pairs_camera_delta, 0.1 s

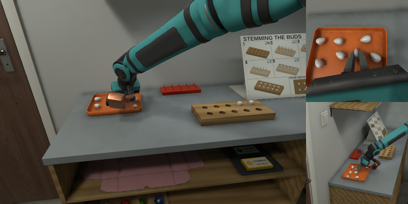R -132 -11 830, -19 51 84, 92 -19 33, 14. Camera 1155, -3 -90 -43

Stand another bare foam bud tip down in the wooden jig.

position x=+1 y=-8 z=-4 rotation rx=+0.0 ry=+0.1 rz=-0.1 grip=-1
